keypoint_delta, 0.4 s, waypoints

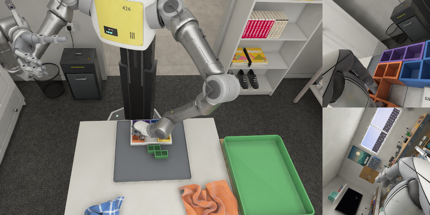R -278 412 504, 96 -14 -23, -23 4 -97, 104, tips 9 -10 133, 25 112 135, 7 113 135, -11 113 131. L -56 1054 619, -23 97 -6, 76 14 -63, 5, tips 16 -36 134, 17 -64 135, 7 -49 67, -11 -47 60. Base. Camera 1087, 5 79 61, 100 -6 0

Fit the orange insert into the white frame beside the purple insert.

R500500500500500500500500500 L501484499504501496497500502t500501500i499499500m500500500r500500500 B500500500
